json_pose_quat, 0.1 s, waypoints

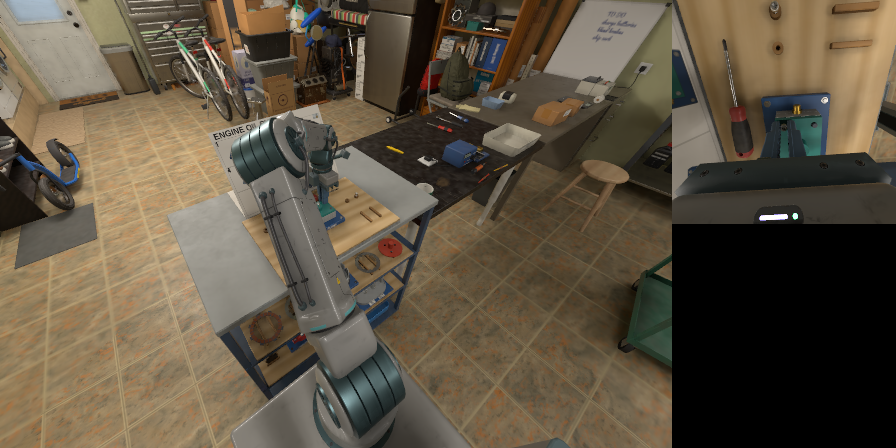R 567 -288 76, -1 1 -100, -100 -1 1, 10. Base. Camera -11 101 644, 56 -43 -70, -61 -79 0
{"arm": {"position": [0.567, -0.288, 0.076], "rotation": [0.001, 0.710, -0.704, -0.005], "gripper": 0.010}, "base": [0.000, 0.000, 0.000]}

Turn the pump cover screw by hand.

{"arm": {"rotation": [0.004, 0.508, -0.861, -0.005], "gripper": 0.000}}
